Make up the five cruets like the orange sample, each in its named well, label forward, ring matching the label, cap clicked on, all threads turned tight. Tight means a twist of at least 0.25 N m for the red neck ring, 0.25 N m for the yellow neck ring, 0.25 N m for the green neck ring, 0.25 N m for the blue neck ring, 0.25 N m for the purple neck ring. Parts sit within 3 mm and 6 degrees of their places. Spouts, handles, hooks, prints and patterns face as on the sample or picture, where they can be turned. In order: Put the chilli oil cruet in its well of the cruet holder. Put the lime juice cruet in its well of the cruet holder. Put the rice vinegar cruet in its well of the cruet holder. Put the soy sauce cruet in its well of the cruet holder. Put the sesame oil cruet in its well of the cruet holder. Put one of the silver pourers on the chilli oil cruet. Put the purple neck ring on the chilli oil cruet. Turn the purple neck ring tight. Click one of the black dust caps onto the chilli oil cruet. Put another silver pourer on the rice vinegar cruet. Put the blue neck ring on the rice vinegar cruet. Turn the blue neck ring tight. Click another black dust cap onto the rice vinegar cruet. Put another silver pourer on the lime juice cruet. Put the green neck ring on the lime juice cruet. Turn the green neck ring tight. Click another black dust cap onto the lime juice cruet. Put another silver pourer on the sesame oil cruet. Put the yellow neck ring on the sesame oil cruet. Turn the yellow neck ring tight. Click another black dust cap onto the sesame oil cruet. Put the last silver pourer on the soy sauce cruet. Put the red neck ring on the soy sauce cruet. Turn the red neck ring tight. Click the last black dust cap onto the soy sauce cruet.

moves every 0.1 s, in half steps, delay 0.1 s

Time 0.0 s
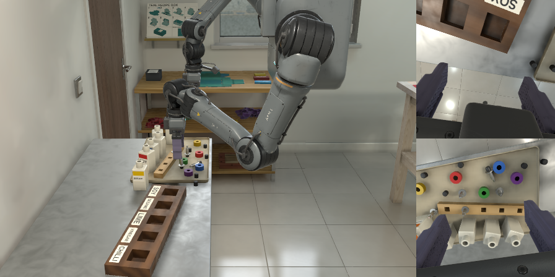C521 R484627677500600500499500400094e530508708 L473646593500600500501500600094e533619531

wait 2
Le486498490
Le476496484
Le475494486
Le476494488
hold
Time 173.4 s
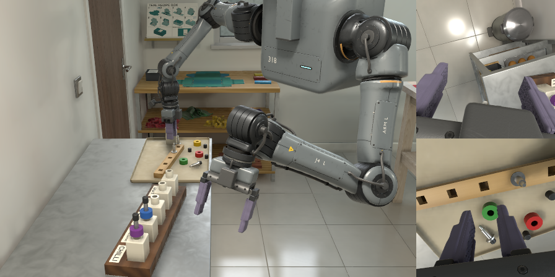C521 R458667686501600500525500597030e505540694 L505627453473594480411483541094e594618478

R503536559502492501500e455498484
R501534532e457506483
R499520510500498500500e477504487
R499506502
hold
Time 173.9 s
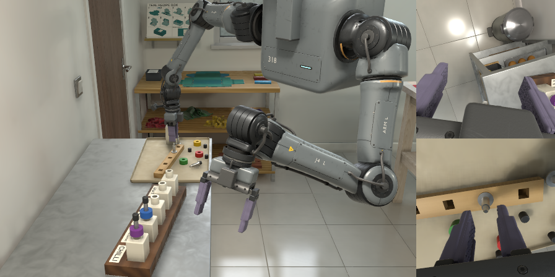C521 R459676700501600500519500598030e495540690 L505627452473594480411483541094e594617478

R500500500
R500502500
R500512500
R500524500e469508486
R501534498e457516478
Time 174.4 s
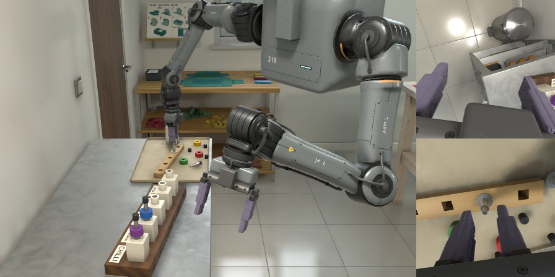C521 R459677700501600501519499598030e494541689 L505627453473594480411483541094e594618478

R501540498e456522474
R500540500
R500534500
R500518500
hold
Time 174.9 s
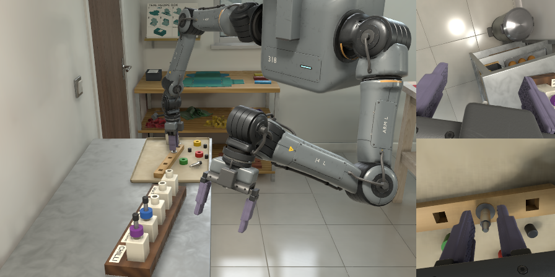C521 R458687700501600500519500598030e483547682 L505627452473594480411483541094e594617479

hold
R500500500499500502469
hold
hold
hold
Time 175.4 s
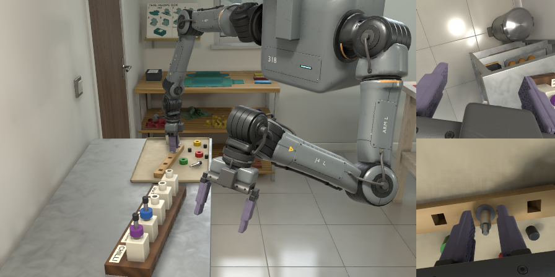C521 R459688700500600500519500598030e483547682 L505627453473594480411483541094e594617479

hold
hold
hold
hold
R500482500
R499464496
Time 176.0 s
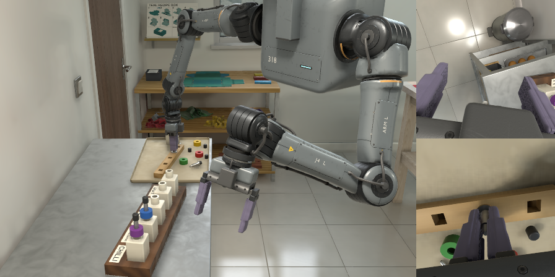C521 R459688700500600500519500598011e483547682 L505627453473594480411483541094e594617479

R497460482501498498500e524466518 Le500502500
R492464460501494498500e515468511
R484470430500488500500e512476508
R477474407500486500500
R477478399500484500500
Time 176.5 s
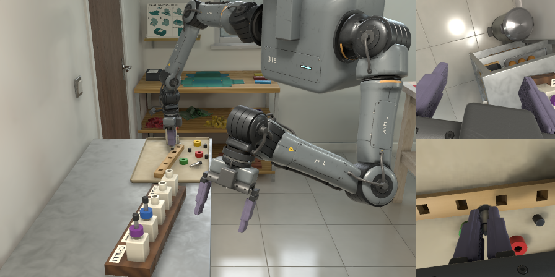C521 R457678691500600501514499599011e489539686 L505627453473594480411483541094e594617479

R478482397500484500500
R478482397498484499500
R476482394498482499500
R478482395500482500500
R481482394500482500500
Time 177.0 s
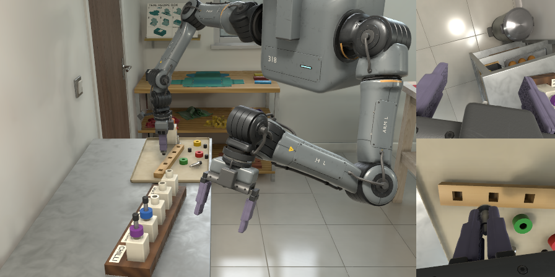C521 R450672662500600500498500600011e486540685 L505627453473594480411483541094e594617479

R484480395501480498500
R486480395501480498500
R489482394500482500500
R495482394500482500500
R500482393500480500500
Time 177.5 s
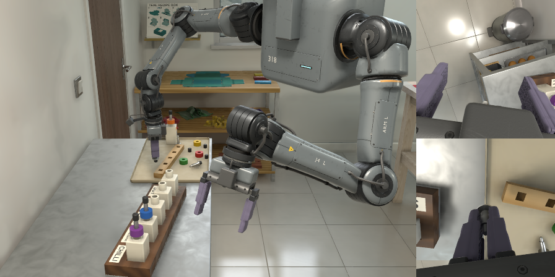C521 R446667632500600501480499598011e476546677 L505627453473594480411483541094e594617479

R500482393500480500500
R503480394500480500500
R505480395500480500500
R512482395500482500500e454522431
R514482393498482499500e454514425
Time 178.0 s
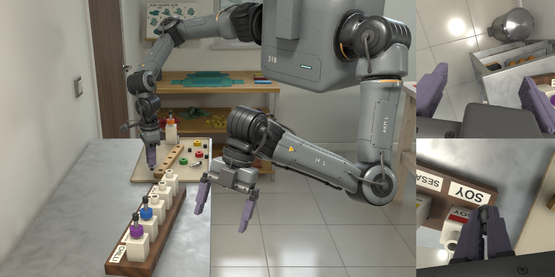C521 R447661603500600501461499592011e464554663 L505627453473594480411483541094e594617479

R515482396498482499500e456510417
R517480397500482500500
R518480395500482500500
R518482395500484500500
R519486399500486500500e476506402
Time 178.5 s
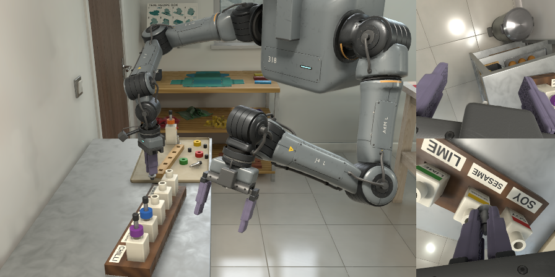C521 R452656573500600500445500584011e453558640 L505627453473594480411483541094e594618479

R517488405500486500500e478486403
R514498427500490500500e487490421
R508508452
R505510478500498500500
hold
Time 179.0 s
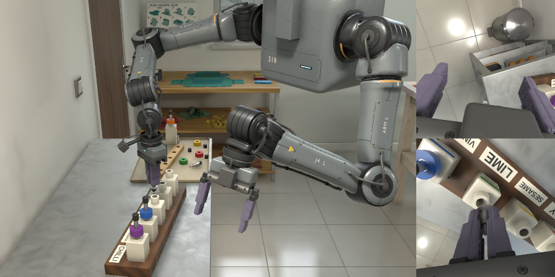C521 R456654551500600501437499578011e449558617 L505627452473594480411483541094e594617479

hold
hold
R502506501
R503514499
R501520498
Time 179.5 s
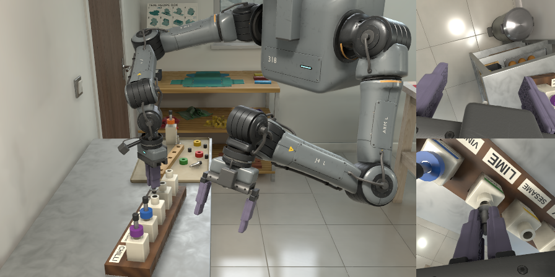C521 R456655550499600501437499577011e449558616 L505627453473594480411483541094e594618479

R500522500
R499520502
R499518502
R500510500
hold
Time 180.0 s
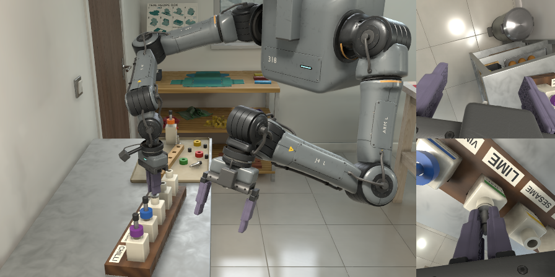C521 R456661550499600501437499577011e449561616 L505627453473594480411483541094e594618479

hold
R500500500500500500516
hold
hold
hold
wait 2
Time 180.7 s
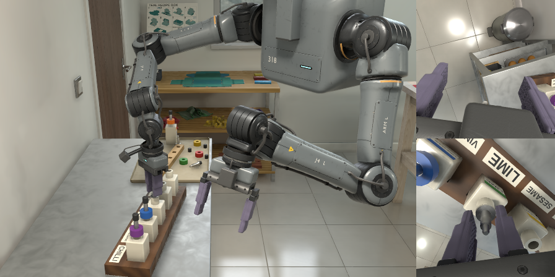C521 R456661550499600500437499577027e450561616 L505627453473594480411483541094e594618479

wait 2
R500476500500498500500
R500452500500496500500
R498442506500494500500e492462512
R502444520501492498521e491448516
R507466552501490498500e498462547
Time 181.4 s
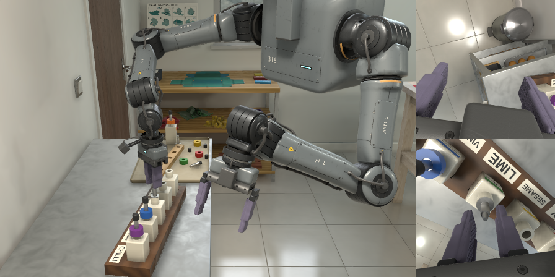C521 R456653550499600500435499576027e448556617 L505627452473594480411483541094e594618479

R509492585500490500500e509484580
R512514602500488500500e517494593
R512526604500486500500
R512528604500484500500
R512528604500484500500
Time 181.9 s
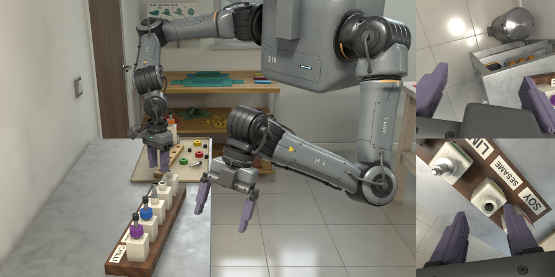C521 R458651573499600500427499568048e451551638 L505627453473594480411483541094e594618479

R512530604501484498500
R512528604500484500500
R512528604500484500500
R512528604500484500500
R512528604500484500500
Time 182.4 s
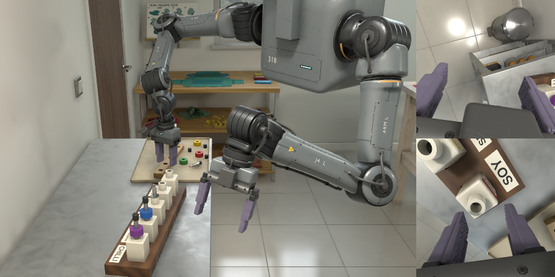C521 R462659602500600500417500555048e464550664 L505627453473594480411483541094e594618479

R511528606500484500500
R511530606500484500500
R512530604500484500500
R512528604500484500500
R512528604500484500500
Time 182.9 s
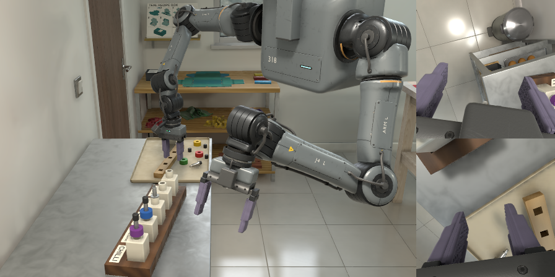C521 R465667631500600500409500542048e481544681 L505627453473594480411483541094e594618479

R510528604500484500500e546484527
R512528604500484500500e539486523
R512528604500484500500e528486517
R512530604500486500500e509488505
R512536598500488500500e491496495
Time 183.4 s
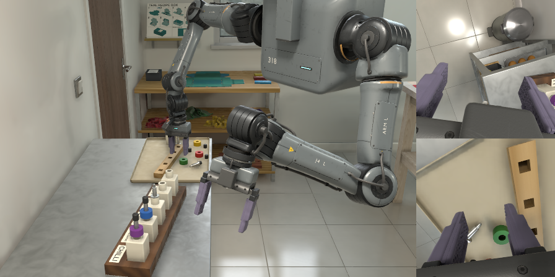C521 R468675661500600500404500528048e492540688 L505627452473594480411483542094e593618478

R509542586499488502500e478506489
R506542561499492502500e471518485
R504538533500496500500
R502524513
hold
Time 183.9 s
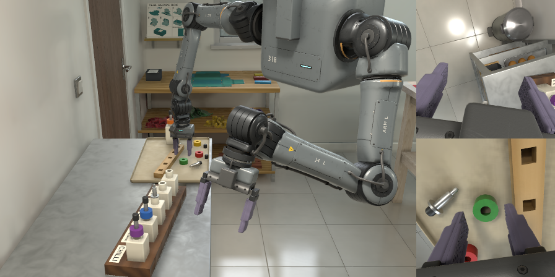C521 R470686681500600500402500519048e486543685 L505627453473594480411483541094e594617479

R500500500502500501500
hold
R499500497
hold
hold
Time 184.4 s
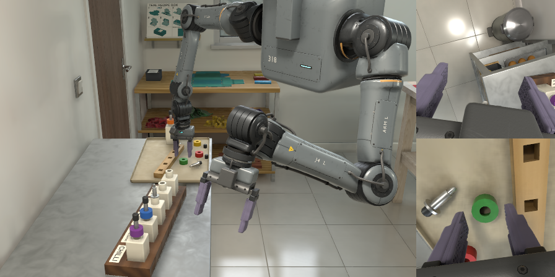C521 R470687681500600500402500519048e486543684 L505627453473594480411483541094e594617479

R500512500
R501524498
R503528499
R502526501
R500522500
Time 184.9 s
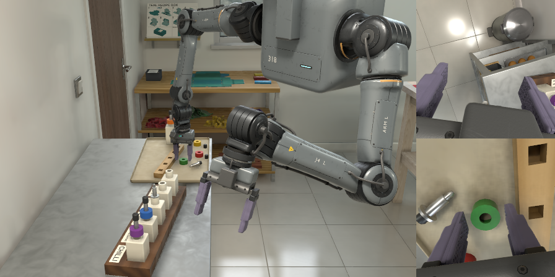C521 R470692681500600500402500519048e483547682 L505627452473594480411483541094e594617479

R500518500
R500510500
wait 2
R500500500500500500460
R500500500500500500460
R500500500500500500460
hold
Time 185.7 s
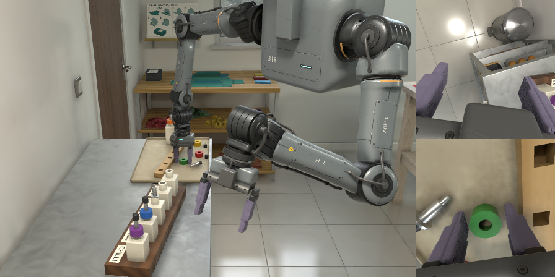C521 R470695681500600500402500519048e480550680 L505627452473594480411483541094e594617479

hold
R500500500500500500460
hold
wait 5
R499484496500498500500
R497468489500496500500
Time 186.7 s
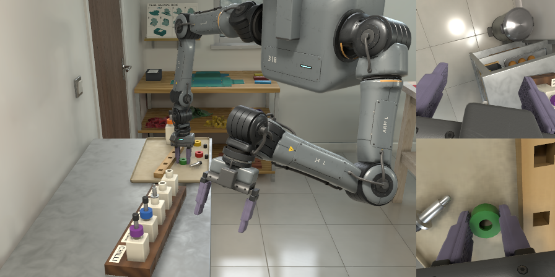C521 R470695681500600500402500519035e480550680 L505627453473594480411483541094e594617479

R487460467500490500500
R477460438500484500500
R469462417500480500500
R468466408500478500500
R468466406500476500500
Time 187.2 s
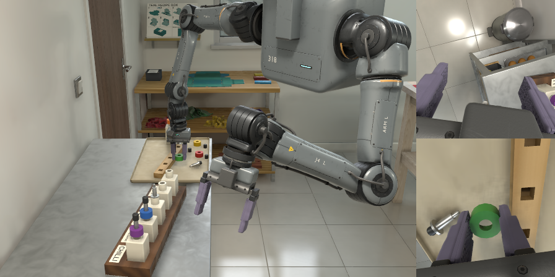C521 R466685668499600500400499507035e484544684 L505627453473594480411483541094e594617479

R468466406500476500500
R468468406500474500500
R470468407501472498500
R473466404499472497500
R475466404500474500500
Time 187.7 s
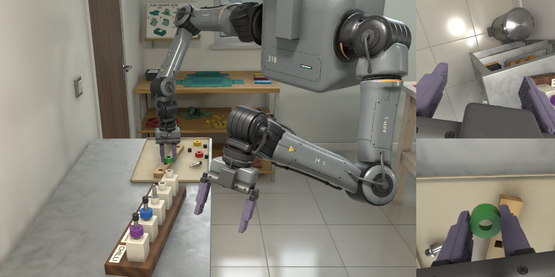C521 R457676642499600500402499482035e480545680 L505627453473594480411483541094e594617479

R479466406500472500500
R484466403500472500500
R487466402500472500500
R491466401500472500500
R495466402500472500500
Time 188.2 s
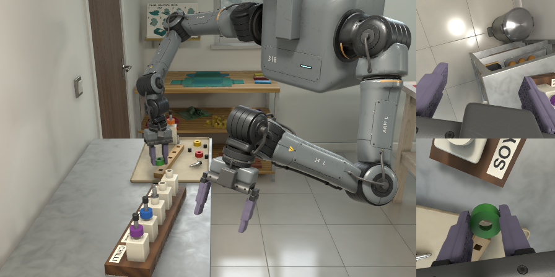C521 R452666615499600500410499456035e470550670 L505627453473594480411483541094e594617479

R499466401500472500500
R503468403501472498500
R504466401500472500500
R507466402500474500500
R511466403500474500500
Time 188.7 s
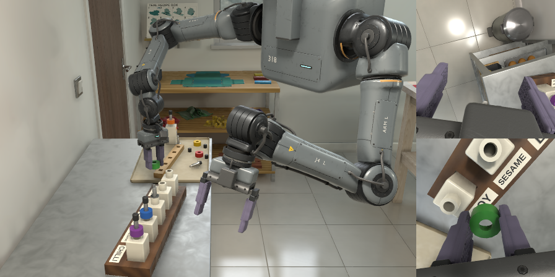C521 R452656587499600500425499434035e458554653 L505627453473594480411483541094e594617479

R512468401500476500500
R512470401500476500500e466480401
R511474403500478500500e469466396
R507482410500482500500e478466401
R507504435501486498500e489484427
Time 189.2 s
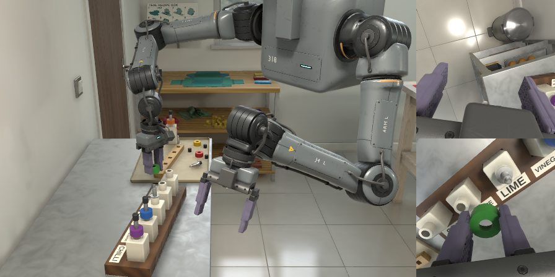C521 R455647560499600500443499418035e449551627 L505627452473594480411483541094e594617479

R506518462498492499500
R502516486498496499500
R501506498
hold
R500500500
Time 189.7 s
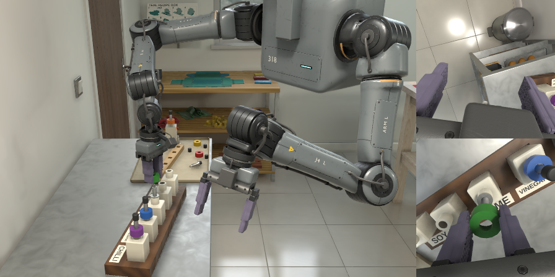C521 R456650550500600499449499414035e447550616 L505627453473594480411483541094e594617479

R500502500
R500508500
R502514501
R502522501
R500530500
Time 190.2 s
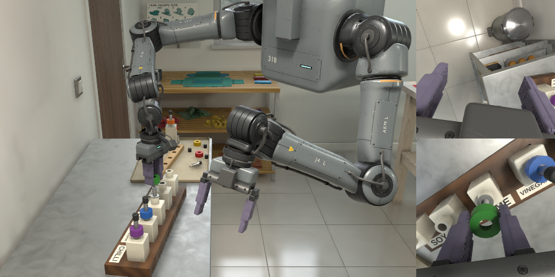C521 R456652550500600499449499414035e448551616 L505627453473594480411483541094e594617479

R500534500
R500534500
R500534500
R500532500
R500528500
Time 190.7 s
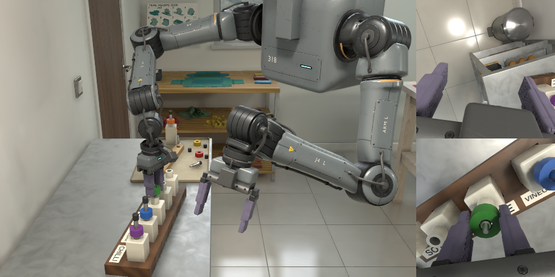C521 R456661550500600499449500414035e448556614 L505627453473594480411483541094e594617479

R500524500
R500514500
hold
hold
R500502500500516500500
